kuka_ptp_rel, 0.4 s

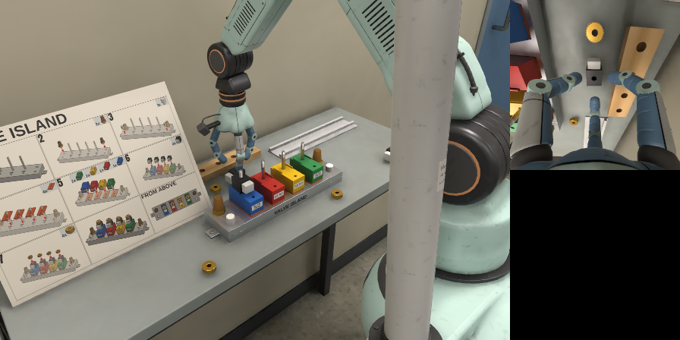R joints -6 29 104 -1 40 30, 477 49 59, 0 1 -100, 91 -41 0, 45, tips 0 -31 146, 27 16 147, -27 15 147. Torso joints 280. Base. Camera -241 555 586, 66 -52 -54, -63 -77 -3

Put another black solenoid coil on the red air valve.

PTP_REL {A1 -0.01, A2 2.72, A3 0.83, A4 -0.04, A5 -3.55, A6 0.60}
